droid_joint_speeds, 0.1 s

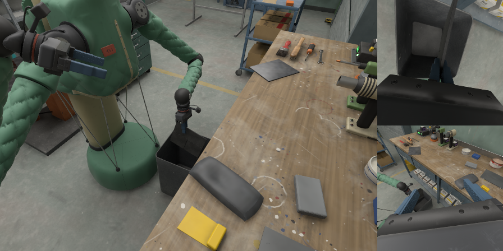R joints 23 60 31 140 -79 84 -4, 487 -378 1151, 66 61 -45, 74 -63 23, 110. L joints 27 43 -65 131 -145 83 75, 482 66 529, 20 -23 -95, 1 -97 24, 6. Torso joints 493. Camera 916 -713 1432, -34 64 -69, 88 48 1

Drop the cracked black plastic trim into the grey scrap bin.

[0.00, 0.00, 0.00, 0.00, 0.00, 0.00, 0.00, 0.00, -0.12, -0.03, -0.18, -0.34, -0.22, -0.36, -0.04, 1.00, 0.000]
